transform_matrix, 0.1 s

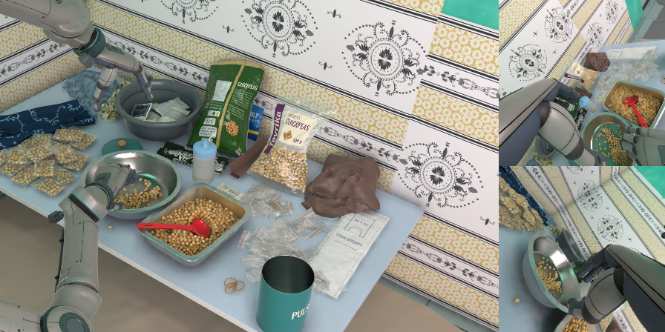R 517 222 121, 50 30 -81, 27 84 47, 38, tips 15 21 122, 21 74 123, 4 74 123, -12 75 119, -28 76 107. L 541 252 343, 0 0 -100, -100 -9 0, 93, tips 15 10 122, 21 -103 119, 4 -105 123, -13 -106 119, -28 -102 98. Camera 224 -919 1095, 38 70 -60, 91 -41 9
right matrix: -0.825 0.271 0.496 0.517 0.456 0.838 0.301 0.222 -0.333 0.474 -0.815 0.121; gripper: 0.038; thumb: 0.015 0.021 0.122; index: 0.021 0.074 0.123; middle: 0.004 0.074 0.123; ring: -0.012 0.075 0.119; little: -0.028 0.076 0.107
left matrix: 0.095 -0.996 -0.001 0.541 -0.996 -0.095 -0.001 0.252 0.000 0.001 -1.000 0.343; gripper: 0.093; thumb: 0.015 0.010 0.122; index: 0.021 -0.103 0.119; middle: 0.004 -0.105 0.123; ring: -0.013 -0.106 0.119; little: -0.028 -0.102 0.098

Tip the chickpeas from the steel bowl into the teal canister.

right matrix: -0.825 0.272 0.496 0.518 0.457 0.837 0.301 0.224 -0.333 0.475 -0.815 0.116; thumb: 0.015 0.020 0.122; ring: -0.012 0.074 0.119; little: -0.028 0.077 0.108
left matrix: 0.095 -0.996 0.000 0.542 -0.996 -0.095 0.000 0.253 0.000 0.000 -1.000 0.343
